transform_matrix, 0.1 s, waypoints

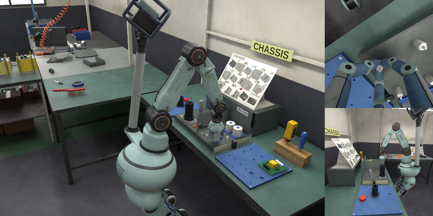R 327 -39 49, 4 3 -100, 86 51 5, 5, tips 0 -9 144, 9 6 145, -10 7 145. Base. Camera -565 -1111 961, 40 80 -45, 90 -45 0
matrix: -0.509 0.860 0.038 0.327 0.860 0.509 0.030 -0.039 0.006 0.048 -0.999 0.049; gripper: 0.005; thumb: 0.000 -0.009 0.144; index: 0.009 0.006 0.145; middle: -0.010 0.007 0.145
base: 0.000 0.000 0.000

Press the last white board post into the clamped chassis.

matrix: -0.510 0.860 0.027 0.326 0.860 0.510 0.027 -0.039 0.010 0.037 -0.999 0.033; gripper: 0.051; thumb: 0.000 0.025 0.116; index: -0.032 -0.019 0.095; middle: 0.032 -0.018 0.096
